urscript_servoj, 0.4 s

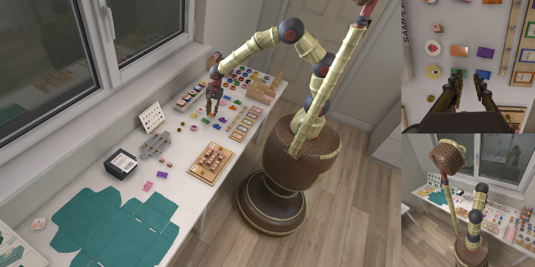R joints -32 13 35 92 1 41 97, 489 295 89, -2 0 -100, -91 -42 1, 27. Torso joints 123. Base. Camera -306 1141 1085, 50 -48 -72, -64 -77 7
servoj([-0.5647, 0.2223, 0.6132, 1.5975, 0.0151, 0.7157, 1.6914])
rq_move(202)
set_torso([0.123])
set_base([0.000, 0.000, 0.0000])

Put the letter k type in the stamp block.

servoj([-0.3836, 0.3646, 0.5669, 1.4433, 0.0034, 0.7716, 1.4739])
set_base([0.000, 0.000, -0.0001])
